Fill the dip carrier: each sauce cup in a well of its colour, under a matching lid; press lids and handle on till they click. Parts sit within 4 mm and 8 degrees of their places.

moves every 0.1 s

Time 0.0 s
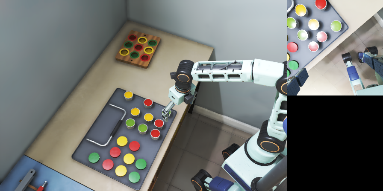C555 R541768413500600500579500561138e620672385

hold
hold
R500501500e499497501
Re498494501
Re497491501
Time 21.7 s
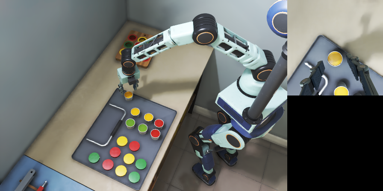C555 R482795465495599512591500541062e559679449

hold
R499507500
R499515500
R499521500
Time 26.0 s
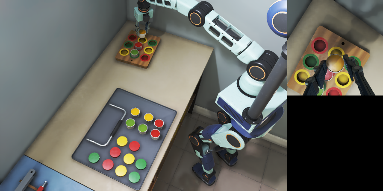C555 R500792574495599511591500541046e568709507

R500500503
hold
hold
R500508500
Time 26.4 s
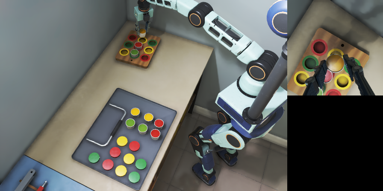C555 R500792574495599512591500541046e568710508

R500517500
R500525499
R500526500
R500521500
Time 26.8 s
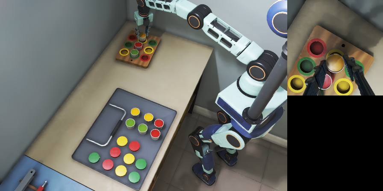C555 R500800574495599512591500541046e567714508

R500514500500500500516
R500506500
hold
hold
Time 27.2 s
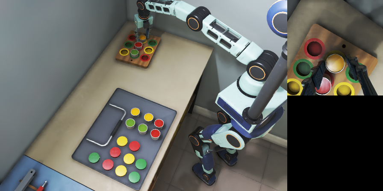C555 R500805574495599512591500541062e567716509

hold
hold
R500490500
R500479497
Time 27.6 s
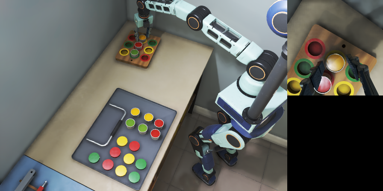C555 R500803574495599512591500541062e567715508

R499473483
R498476468
R497485456501500500500
R497494450
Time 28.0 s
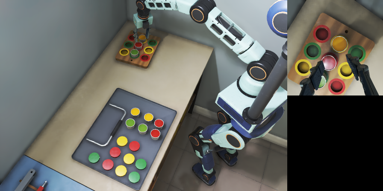C555 R499794559494599513591500541062e567697501

R498499448501500500500
R498501449501500501500
R498501448501500501500
R498500448501500500500
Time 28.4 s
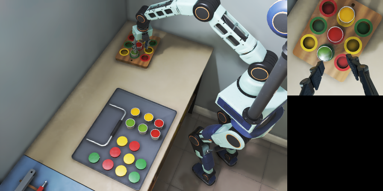C555 R498795536493599515591500541062e567683487

R497500449501500500500
R497500449501500500500
R497500449501500500500
R497500447501500500500
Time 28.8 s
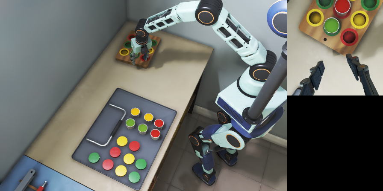C555 R496795514492598517591500541062e566676473

R497500449502500501500
R498501448
R498500449501500500500
R497500450501500500500
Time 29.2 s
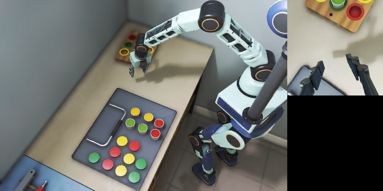C555 R495795491491598520591500541062e566672459

R496500448502500501500
R497500447
R498500449501500500500
R498501449501500500500
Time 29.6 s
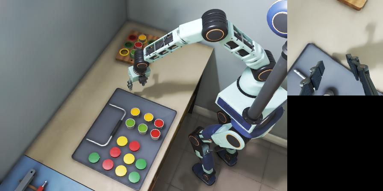C555 R493795468490597522591500540062e566671445

R498501447501499501500
R497500447501499501500
R498500450501500500500
R498501454
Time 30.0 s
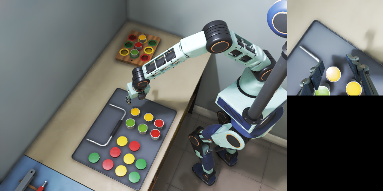C555 R492795448489597524591500541062e567672432

R498500465
R499500478
R499500490
hold
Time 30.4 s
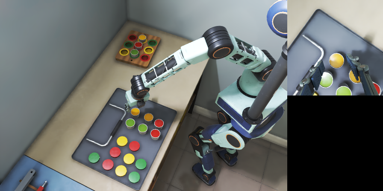C555 R491795437490597524591500541062e567674426

hold
R500500500
R500501500
R501507500
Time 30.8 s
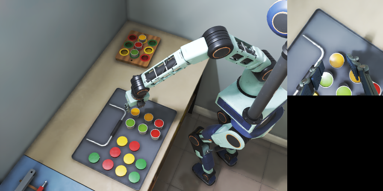C555 R491795437489597524591500541062e567674426

R501515501
R501521501
R501523501
R501519500
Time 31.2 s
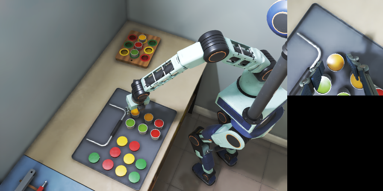C555 R492804437490597524591500541062e564678425

R500514500
R500507500
hold
hold
R500500500500500500482
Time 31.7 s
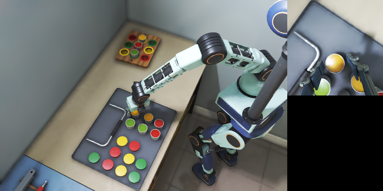C555 R492807437490597524591500541062e563680425

R500500500
hold
hold
hold
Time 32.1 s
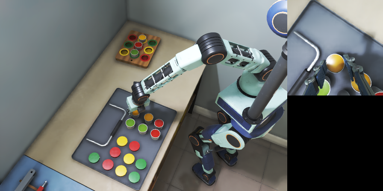C555 R492807437490597524591500541046e563680425

hold
R500489500
R499477502
R498467511
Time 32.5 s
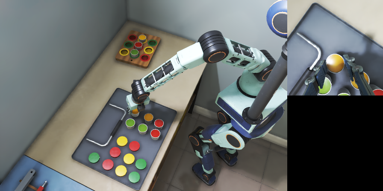C555 R491802438489597524591500541046e564677426

R496465522
R493475536
R491488546
R491497551
